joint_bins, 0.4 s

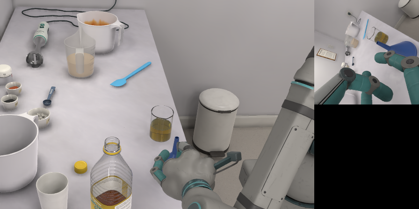R joints -43 3 28 115 -46 100 -25, 377 -4 177, 1 -97 -23, -1 23 -97, 42, tips 0 34 123, 25 14 179, -25 14 179. Camera 572 697 776, -16 -82 -55, -99 14 8

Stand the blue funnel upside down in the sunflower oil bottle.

121 158 156 134 117 125 173 57 128 128 128 128 128 128 128 128 128
